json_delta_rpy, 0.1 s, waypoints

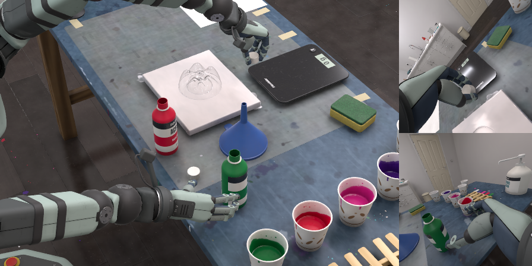R 613 31 140, 19 85 -50, 98 -22 0, 78, tips 13 -6 104, 17 85 106, 4 85 106, -10 85 102. L 597 470 136, 0 0 -100, -66 -75 0, 20, tips 14 -22 105, 18 -53 105, 3 -56 105, -10 -46 102. Camera 849 -787 1104, -22 69 -69, 96 27 -3

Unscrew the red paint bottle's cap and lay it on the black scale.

{"right": {"position": {"x": 16.8, "y": -12.8, "z": 2.6}, "rotation": {"roll": 0.0, "pitch": -0.1, "yaw": 0.0}, "thumb": {"thumb_x": -0.2, "thumb_y": 0.0, "thumb_z": 0.0}, "index": {"index_x": -0.1, "index_y": 0.0, "index_z": 0.1}, "middle": {"middle_x": 0.0, "middle_y": -0.2, "middle_z": 0.0}, "ring": {"ring_x": 0.1, "ring_y": 0.2, "ring_z": 0.0}}, "left": {"position": {"x": 40.3, "y": 58.4, "z": -43.1}, "rotation": {"roll": -0.1, "pitch": -0.2, "yaw": -10.1}, "grip": 0.07, "thumb": {"thumb_x": 0.0, "thumb_y": -20.0, "thumb_z": -7.0}, "index": {"index_x": -0.7, "index_y": 10.9, "index_z": -3.7}, "middle": {"middle_x": 1.0, "middle_y": 9.0, "middle_z": -4.0}, "ring": {"ring_x": 0.1, "ring_y": -0.6, "ring_z": -0.2}}}
